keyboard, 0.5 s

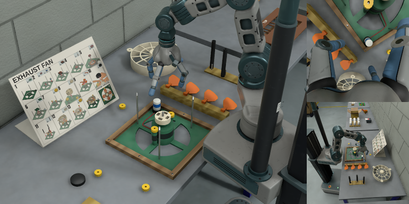R 47 1086 1498, 1 100 0, -88 1 47, 105, tips 0 -60 158, 123 0 138, 0 63 158, -124 0 138. Base. Camera 2024, 0 63 78, 100 0 0

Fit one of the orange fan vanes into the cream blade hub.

> d7 f57 w74 e6 x43 thumb 0 20 0 middle 0 -18 0
